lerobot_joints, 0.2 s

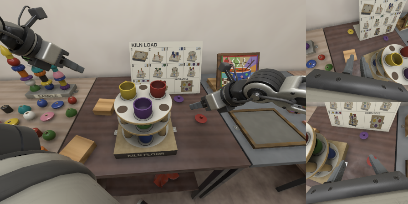R joints 96 21 -103 95 -99 40 20, 500 68 152, 32 55 -77, 87 -50 0, 71. L joints 121 122 -86 131 -91 84 11, 301 467 276, 64 3 -76, 5 -100 0, 19. Torso joints 373. Base. Head 32 43. Camera 111 44 472, 63 39 -68, 53 -85 0
{"right_j1.pos": 95.7, "right_j2.pos": 21.0, "right_j3.pos": -103.4, "right_j4.pos": 95.4, "right_j5.pos": -98.6, "right_j6.pos": 40.4, "right_j7.pos": 20.4, "right_grip.pos": 65, "left_j1.pos": 120.9, "left_j2.pos": 122.0, "left_j3.pos": -86.4, "left_j4.pos": 130.8, "left_j5.pos": -90.8, "left_j6.pos": 84.0, "left_j7.pos": 11.3, "left_grip.pos": 18, "t1.pos": 373.3, "forward.pos": 0.0, "left.pos": 0.0, "turn_left.pos": 0.0, "pan.pos": 31.8, "tilt.pos": 42.5}

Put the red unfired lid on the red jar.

{"right_j1.pos": 90.8, "right_j2.pos": 20.2, "right_j3.pos": -104.4, "right_j4.pos": 87.5, "right_j5.pos": -95.4, "right_j6.pos": 38.8, "right_j7.pos": 10.9, "right_grip.pos": 65, "left_j1.pos": 120.9, "left_j2.pos": 122.0, "left_j3.pos": -86.4, "left_j4.pos": 130.8, "left_j5.pos": -90.8, "left_j6.pos": 84.0, "left_j7.pos": 11.3, "left_grip.pos": 18, "t1.pos": 373.3, "forward.pos": 0.0, "left.pos": 0.0, "turn_left.pos": 0.0, "pan.pos": 31.9, "tilt.pos": 42.4}
